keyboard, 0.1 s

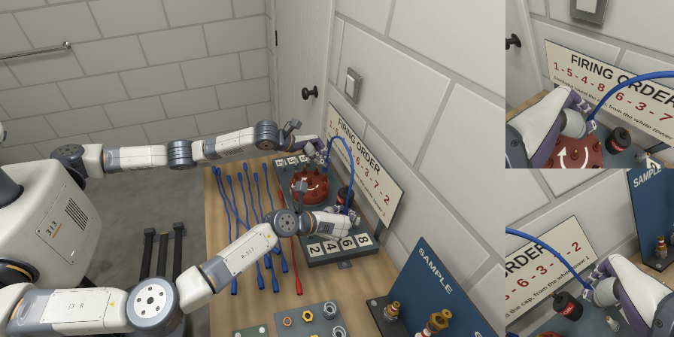R 203 620 481, 51 45 73, 82 1 -58, 1, tips 15 36 124, 15 60 126, 7 45 63, -10 43 56, -22 42 51. L 180 584 653, 60 68 -42, -58 0 -82, 1, tips 15 -37 124, 16 -59 125, 7 -45 63, -10 -43 56, -22 -42 50. Base. Camera 1580, -7 67 74, 100 10 0

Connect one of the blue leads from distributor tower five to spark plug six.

R> x1 L> x1
